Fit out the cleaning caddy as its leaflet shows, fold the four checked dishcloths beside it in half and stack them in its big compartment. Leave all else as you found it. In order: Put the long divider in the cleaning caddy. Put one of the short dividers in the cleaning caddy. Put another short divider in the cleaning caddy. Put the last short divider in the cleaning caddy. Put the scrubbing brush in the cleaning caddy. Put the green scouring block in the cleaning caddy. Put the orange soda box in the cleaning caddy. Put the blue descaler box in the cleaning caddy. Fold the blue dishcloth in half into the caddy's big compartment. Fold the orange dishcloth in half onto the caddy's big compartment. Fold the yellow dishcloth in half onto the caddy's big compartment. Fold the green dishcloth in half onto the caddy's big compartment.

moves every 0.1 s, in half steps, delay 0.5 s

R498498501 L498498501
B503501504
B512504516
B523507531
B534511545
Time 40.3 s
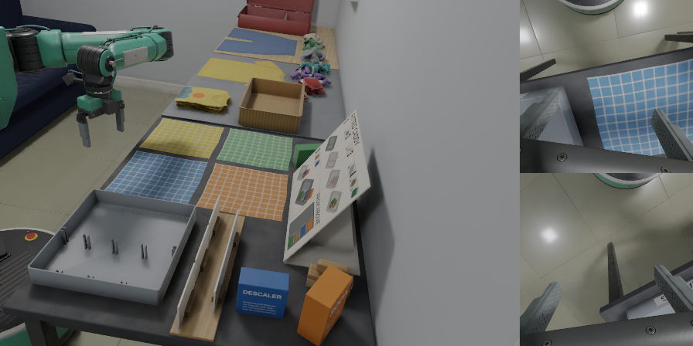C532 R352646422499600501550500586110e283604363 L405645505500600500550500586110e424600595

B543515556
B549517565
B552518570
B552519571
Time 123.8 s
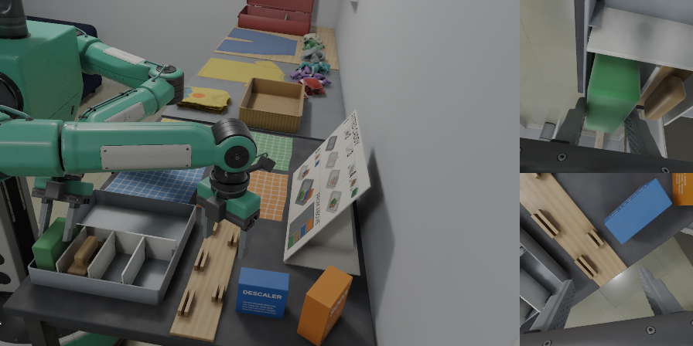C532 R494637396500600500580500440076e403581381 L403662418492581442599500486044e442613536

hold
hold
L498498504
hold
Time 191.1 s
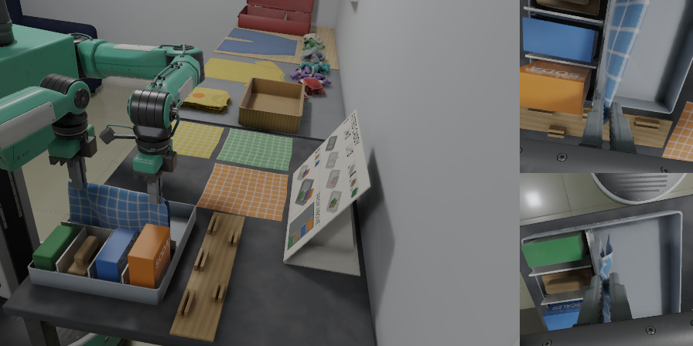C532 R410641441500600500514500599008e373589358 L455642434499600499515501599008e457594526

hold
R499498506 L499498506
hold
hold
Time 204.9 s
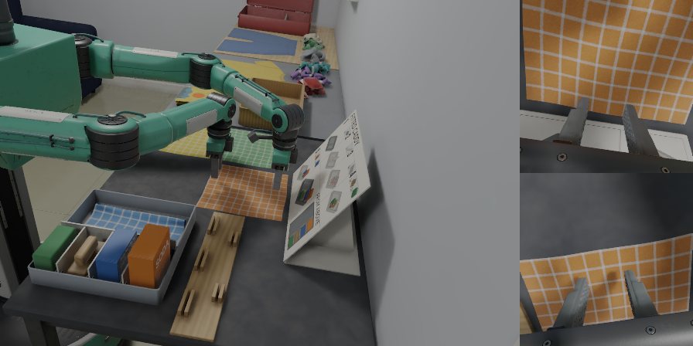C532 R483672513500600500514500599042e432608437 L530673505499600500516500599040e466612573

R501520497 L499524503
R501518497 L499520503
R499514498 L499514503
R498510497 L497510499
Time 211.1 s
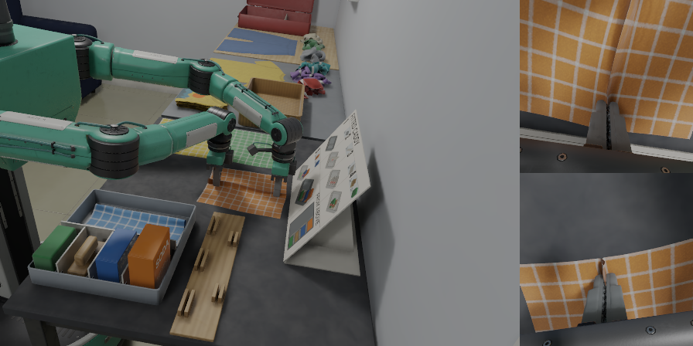C532 R484682512500600500514500599002e432614437 L531684507500600500515500599002e466617572

L497504499
hold
L497506499
hold
hold
hold
hold
hold
L497504499
hold
L497506499
hold
hold
hold
hold
hold
L497504499
hold
L497506499
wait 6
R499500498 L497500499
R499494498 L497494499
R497484499 L497484499
R496472498 L496472498
R496464498 L496462498
R496462498 L497460499
R497458499 L497458499
R497454499 L497454499
R497454499 L497452499
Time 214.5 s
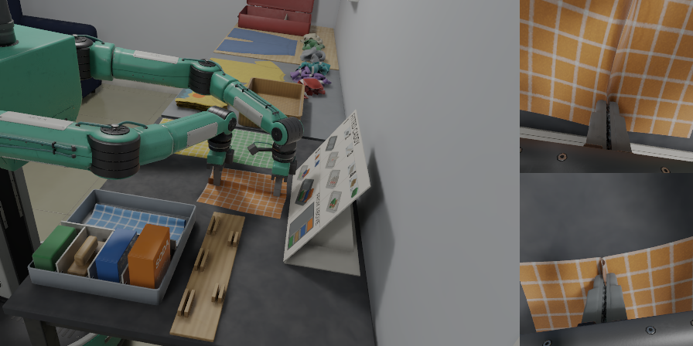C532 R484680512500600500514500599002e432612437 L531682507499600500515500599002e466615573

R497454499 L496454501
R497454499 L496454501
R497454499 L497452499e500472490
R498454497 L497454499
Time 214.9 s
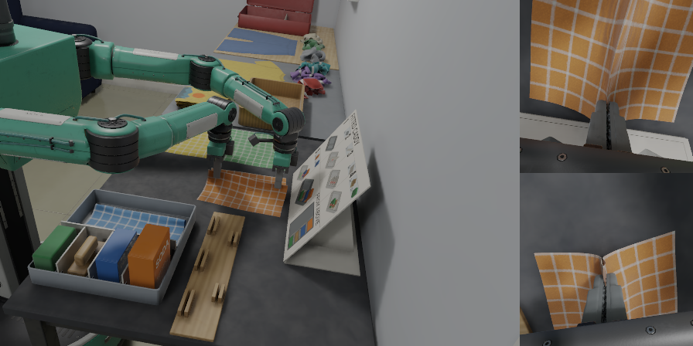C532 R484672512500600500514500599002e432607436 L531674507500600500515501599002e466611573

R498454497 L497452499
R497452499 L497454499
R497454499 L497452499
R497456499 L497456499
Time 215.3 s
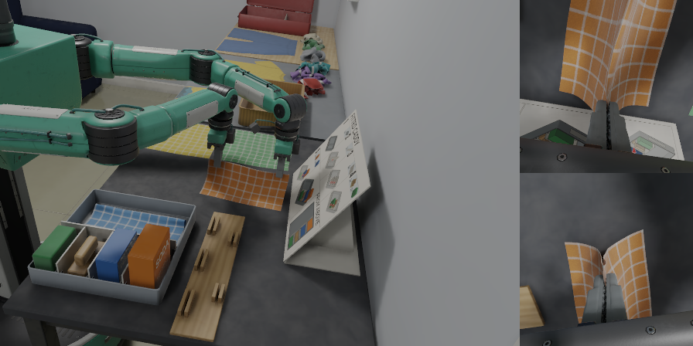C532 R484661512500600500514500599002e432602436 L531662507499600499515501599002e466606574

R497460499 L496460498
R497466499 L496464498
R498472497 L497470499
R498478497 L497478499
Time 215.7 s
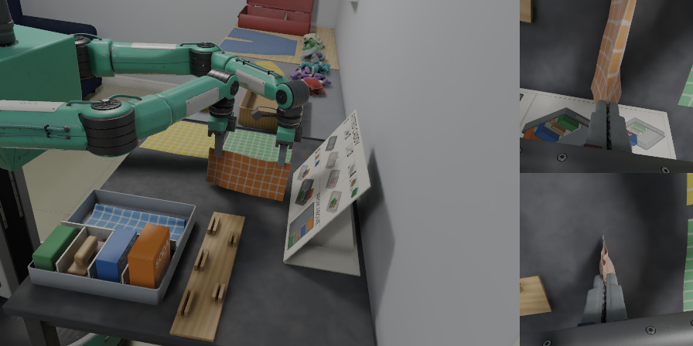C532 R484652512500600500514500599002e431597436 L531654507499600499515501599002e466602573

R499484498 L497484499
R497490499
hold
L496498498
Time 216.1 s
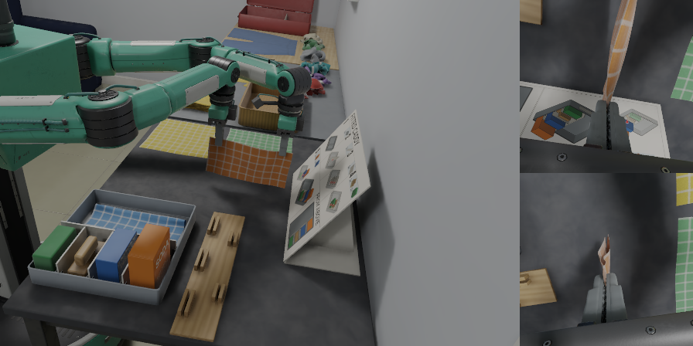C532 R484644512500600500514500599002e431593437 L531645507499600499515501599002e466598573

hold
hold
hold
hold
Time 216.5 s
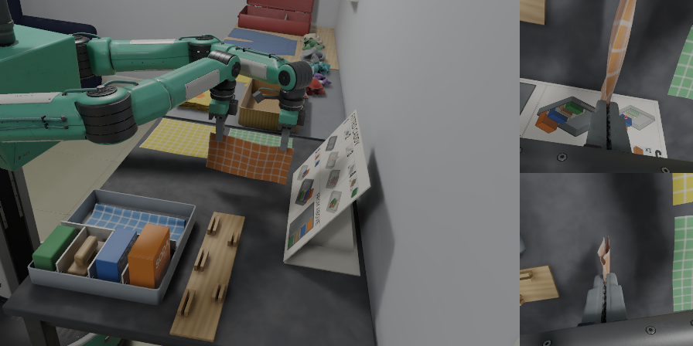C532 R484642512500600500514500599002e431592437 L531643507499600500515501599002e466597572

R494496495 L494496495
R488494489 L489492491
R483492483 L481490484
R478488479 L476488480
R473486475 L473484475e499490488
R470484470 L468482471e501490484
R463484465 L462482466e500492486
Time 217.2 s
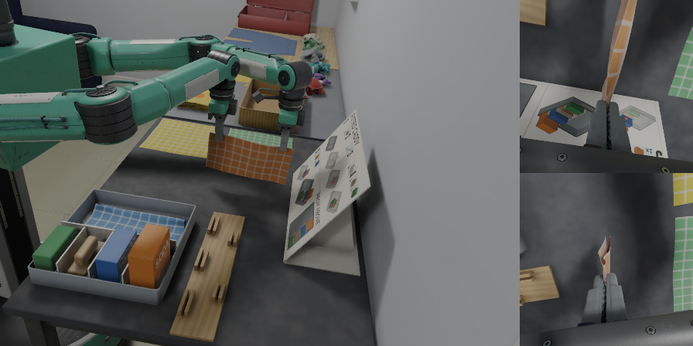C532 R483641511500600500514500599002e430592436 L531643506499600500515501599002e466597572

R458486461 L455484460e500492483
R453488457 L450486456
R449490455 L448490456
R448494453 L447494454
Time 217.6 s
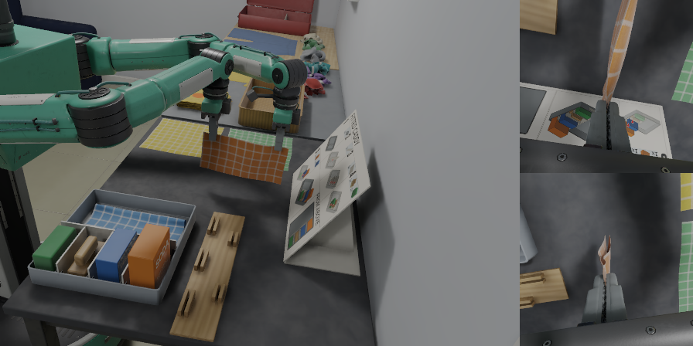C532 R478639506500600500514500599002e429590428 L525640501500600500515501599002e466595572

R448496453 L447496454
R447498454 L447498454
R447498454 L445498455
R448498456 L445498455e499496474
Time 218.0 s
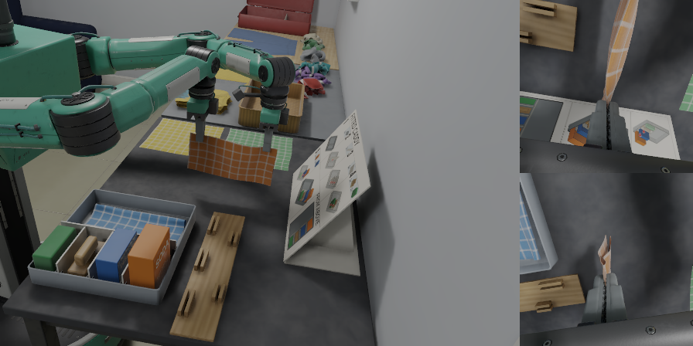C532 R467636496500600500514500599002e426589416 L514637491500600499515501599002e465594570

R448498456 L448498456
R448498456e471496452 L448498456
R449498455 L445500455
R448498456 L446498457
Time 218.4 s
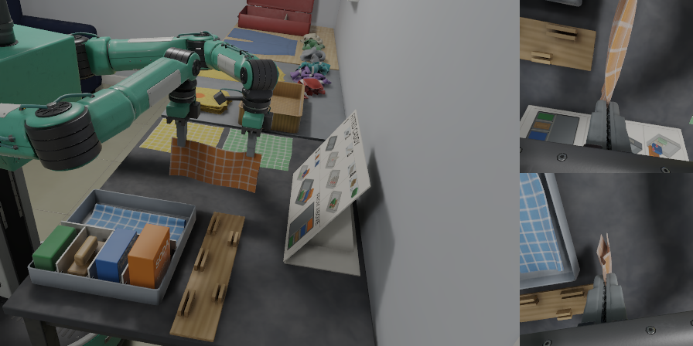C532 R458636487500600500514499599002e421589404 L504637482500600499515501599002e466594566

R448500456 L448498456
R448498456 L448498456
R448498456 L446500457
R448498456 L446498457e493492459
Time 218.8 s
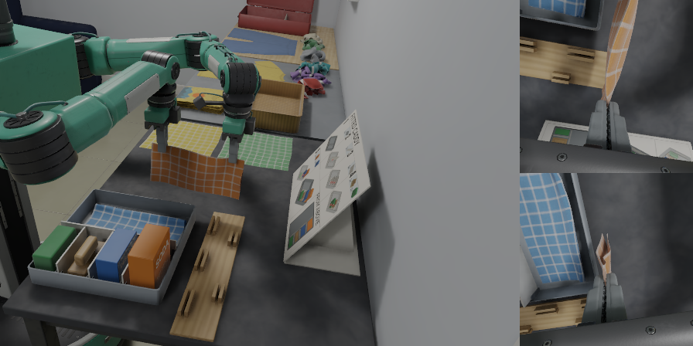C532 R447636478500600500514500599002e414588392 L493637472500600499515501599002e465593560

R448498456 L448498456
R448498456 L449498458
R449498458e453502457 L447498459500500500500
R449498458e450498459 L446498457
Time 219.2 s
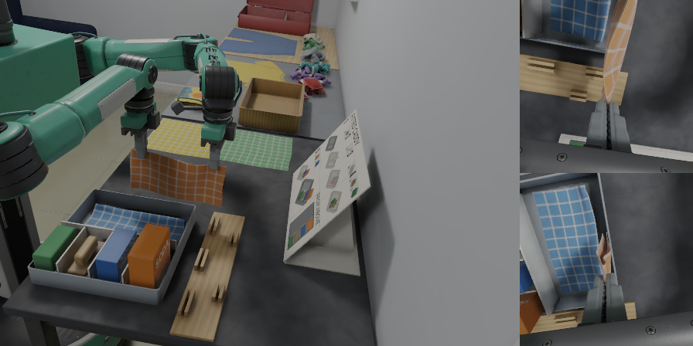C532 R435636468500600500514499599002e406589382 L482637462500600499515501599002e464593553

R449498458 L446498457
R449500458 L449500458
R452504455 L452502458
R461512454 L460512457500500500500
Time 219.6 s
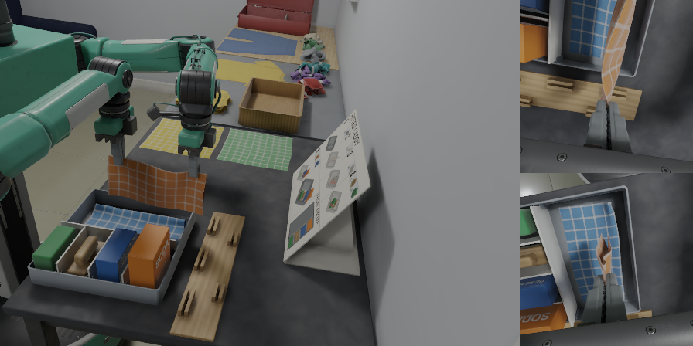C532 R423636457500600500514500599002e396590372 L470637451499600499515501599002e463591545

R472520456 L470520457
R485528464 L484526463
R492532471 L492530471
R495530482 L496530481
